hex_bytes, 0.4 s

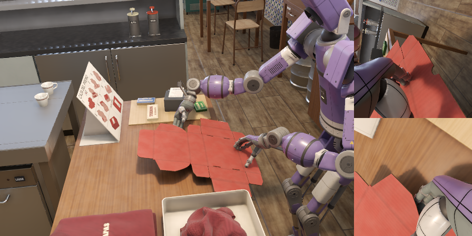R -37 872 1381, -6 18 -98, -52 84 18, 58, tips 15 10 125, 21 83 126, 4 83 126, -12 84 122. L 238 943 1212, -59 81 -4, 10 2 -100, 96, tips 14 12 123, 21 -106 124, 4 -107 126, -13 -107 122. Base. Camera 1764, -3 52 86, 100 6 0

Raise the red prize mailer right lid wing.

7F67B39B980080080065E80080080080080080080080080080080080071E8097807FF7E8802000800800800800800800800800800800800800800800800
